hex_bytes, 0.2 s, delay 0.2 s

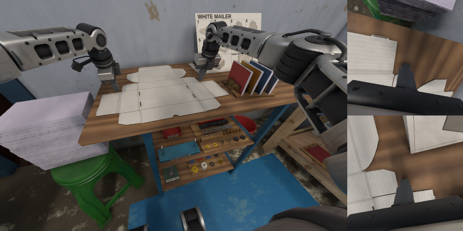R 142 257 582, -8 96 27, 96 0 27, 0. L -259 257 472, -8 96 28, -25 -29 92, 0. Base. Head -15 42. Camera 1111, 0 67 74, 100 0 0

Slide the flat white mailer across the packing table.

7AC7C37E77F9809803FF27BF7B17E8800800800FFF800800800800800
